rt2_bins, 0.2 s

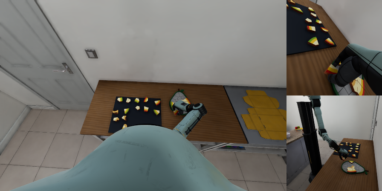R 540 -256 911, -1 1 -100, 82 57 0, 15, tips 19 33 149, 20 80 150, 8 54 75, -13 51 67. Base. Camera 100 4 1802, 55 4 -83, 7 -100 0

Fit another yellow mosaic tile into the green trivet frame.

0 141 89 126 129 129 88 255 128 128 128 128 128 128 128 128 128 128 128 128 128 128 128
